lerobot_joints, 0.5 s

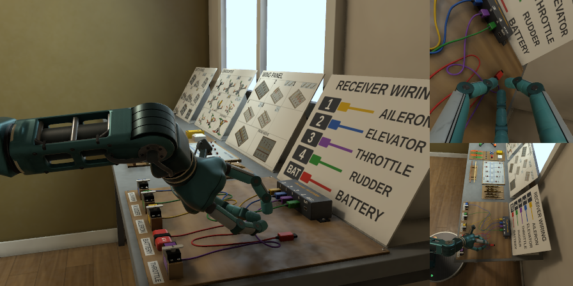R joints 20 -7 102 40 -72 30, 501 -63 47, 81 -17 -56, 10 -91 41, 16, tips 0 -16 152, 14 8 153, -14 8 153. Torso joints 711. Camera 176 -621 301, 40 90 -20, 91 -41 -1
{"j1.pos": 20.0, "j2.pos": -7.2, "j3.pos": 102.3, "j4.pos": 40.4, "j5.pos": -72.0, "j6.pos": 29.6, "grip.pos": 11, "thumb_x.pos": 0.0, "thumb_y.pos": -16.4, "thumb_z.pos": 152.5, "index_x.pos": 13.6, "index_y.pos": 7.9, "index_z.pos": 152.6, "middle_x.pos": -14.2, "middle_y.pos": 8.2, "middle_z.pos": 152.8, "t1.pos": 711.0}

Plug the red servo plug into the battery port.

{"j1.pos": 18.7, "j2.pos": -0.6, "j3.pos": 91.0, "j4.pos": 41.1, "j5.pos": -67.6, "j6.pos": 27.4, "grip.pos": 18, "thumb_x.pos": 0.0, "thumb_y.pos": -21.9, "thumb_z.pos": 152.5, "index_x.pos": 18.7, "index_y.pos": 10.9, "index_z.pos": 152.6, "middle_x.pos": -18.7, "middle_y.pos": 11.2, "middle_z.pos": 152.8, "t1.pos": 711.0}
